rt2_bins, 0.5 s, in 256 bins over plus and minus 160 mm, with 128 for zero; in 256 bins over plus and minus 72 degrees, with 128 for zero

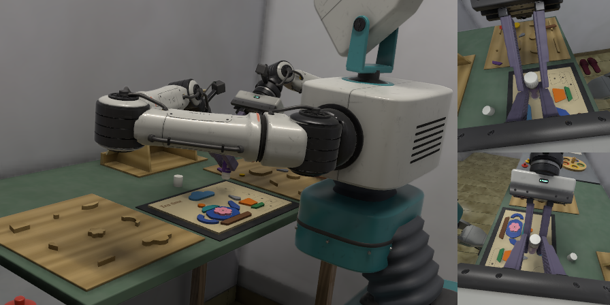R 411 -33 132, 0 73 -68, 100 -1 0, 32. L 413 -32 95, 0 -71 -71, -100 0 0, 23. Camera -374 1050 469, 57 -78 -25, -79 -60 9

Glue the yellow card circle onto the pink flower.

0 135 89 143 117 129 127 192 127 129 128 128 128 128 255
